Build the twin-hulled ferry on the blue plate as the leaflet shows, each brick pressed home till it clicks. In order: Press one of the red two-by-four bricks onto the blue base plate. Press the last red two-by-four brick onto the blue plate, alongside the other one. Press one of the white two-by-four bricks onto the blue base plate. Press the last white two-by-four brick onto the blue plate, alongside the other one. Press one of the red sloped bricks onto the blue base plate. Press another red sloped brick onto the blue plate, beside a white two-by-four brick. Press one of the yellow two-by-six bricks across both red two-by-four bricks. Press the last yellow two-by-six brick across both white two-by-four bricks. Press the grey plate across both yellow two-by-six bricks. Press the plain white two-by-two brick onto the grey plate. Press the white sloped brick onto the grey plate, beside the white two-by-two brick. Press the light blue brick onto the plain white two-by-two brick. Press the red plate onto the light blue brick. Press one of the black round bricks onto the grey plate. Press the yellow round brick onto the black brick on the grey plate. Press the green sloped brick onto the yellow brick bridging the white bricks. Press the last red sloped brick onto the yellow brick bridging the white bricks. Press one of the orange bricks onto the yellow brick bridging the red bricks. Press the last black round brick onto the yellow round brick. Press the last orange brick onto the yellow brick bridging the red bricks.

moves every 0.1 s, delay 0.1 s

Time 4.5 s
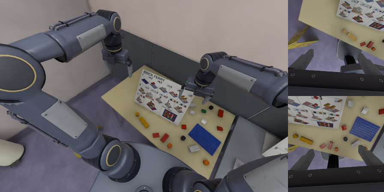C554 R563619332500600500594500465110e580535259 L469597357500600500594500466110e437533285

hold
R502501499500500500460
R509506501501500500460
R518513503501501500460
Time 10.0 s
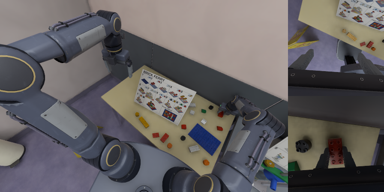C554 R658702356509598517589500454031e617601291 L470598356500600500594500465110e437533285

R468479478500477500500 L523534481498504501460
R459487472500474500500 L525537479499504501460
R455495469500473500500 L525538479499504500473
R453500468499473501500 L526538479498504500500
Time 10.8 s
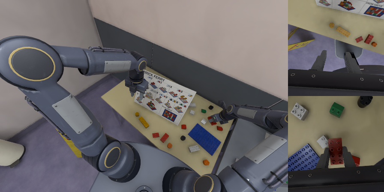C554 R625694334496598519597499526031e618574276 L492630340496600494589501454046e444534296

R462505472499474501500e504498491 L525537480499504500500
R473507480500478500500e505503494 L526537480498504501500
R483507488500483500500e505506498 L526538479498504501500
R492505495500490501500e504506500 L526539479499505500500
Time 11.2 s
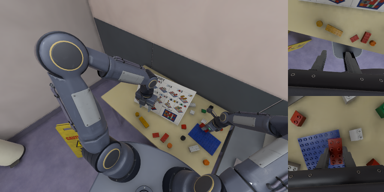C554 R610696322489598515580500560031e619571273 L504647332495600492586500449046e455538307

R497501498e502503501 L526539479499505500500
Re500501501 L526538479498504501500
L526538479498504501500
L526538480499504500500
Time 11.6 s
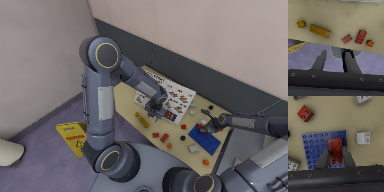C554 R607697321487598514574500567031e620573272 L515665322492599490582500443046e473545318

L526538479499504500500
L526538479499504501500
L525538479499504501500
L523535481498504501500
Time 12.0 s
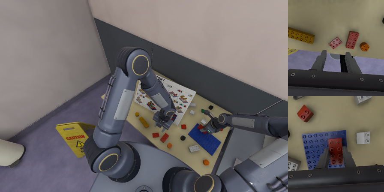C554 R607697321487598514574500567031e620573272 L527682314490599488578501438046e494556323

L520530483498504501500
L514521488499504500500
L508513493
L503506496500501500500
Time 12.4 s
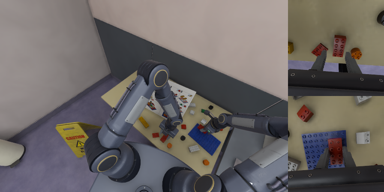C554 R607697321487598514574500567031e620572272 L536696307487598486574500433046e508568323

hold
L500499500
hold
R499500499 L499500500
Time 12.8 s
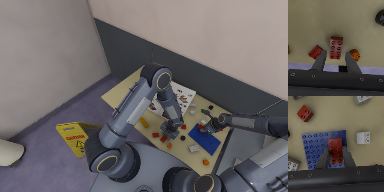C554 R607697321487598514574500567031e620573272 L537697306487598486573501432046e510570322

R498505500499500499500 L499506500
R498509500 L499513500500501499500
R498508501 L498514500
R499504500 L498511499500500500475
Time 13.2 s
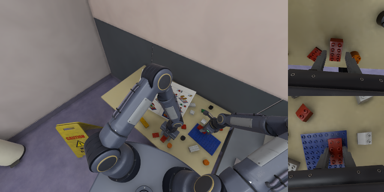C554 R607700321487598513574501567031e619574275 L538700306487598486573500432046e512572323

R499502499 L499507499
R499502499 L499503500
R499502500
R499503500
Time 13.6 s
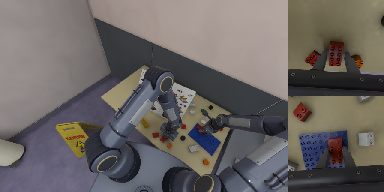C554 R607702321487598513574500567031e619575275 L537704306487598486573500432035e514575323

R499505499
R499508499
R499511499
R499512499
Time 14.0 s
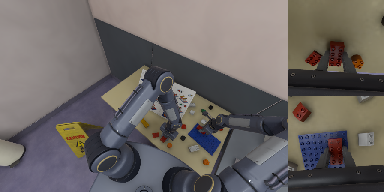C554 R607702322487598514574500567031e620576276 L538704306487598487573500432031e514575324

hold
hold
R499505499
R499500499500500500510
